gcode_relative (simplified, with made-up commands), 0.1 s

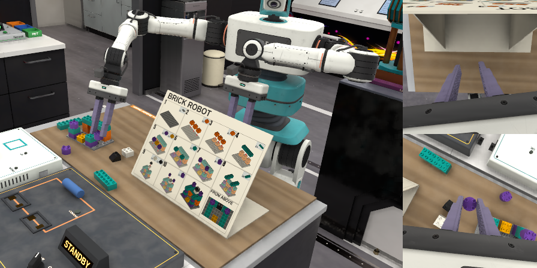R 592 -374 106, 41 3 -91, 7 -100 -1, 30. L 451 70 187, 21 -2 -98, -9 -100 0, 41. Base. Camera 1528 542 748, -79 -43 -44, -51 86 6

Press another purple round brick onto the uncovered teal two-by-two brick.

T1 G91 G1 X-9.4 Y-19.9 Z0.6 A0.1 B0.1 C-2.8 S14.6
